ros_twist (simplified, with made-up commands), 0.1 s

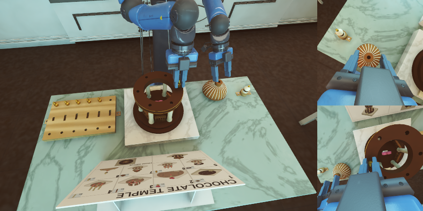R 474 58 205, 25 4 -97, 17 -99 0, 15. L 334 276 101, 46 26 -85, 50 -87 0, 63. Base. Camera 846 -6 635, -53 -2 -85, -4 100 1

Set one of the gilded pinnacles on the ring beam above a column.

right_twist: {linear: {x: 0.005, y: -0.003, z: -0.029}, angular: {x: 0.00, y: 0.00, z: 0.00}}
right_gripper: {position: 0.010}
left_twist: {linear: {x: 0.000, y: 0.000, z: 0.000}, angular: {x: 0.00, y: 0.00, z: 0.00}}
left_gripper: {position: 0.063}
cmd_vel: {linear: {x: 0.000, y: 0.000}, angular: {z: 0.00}}
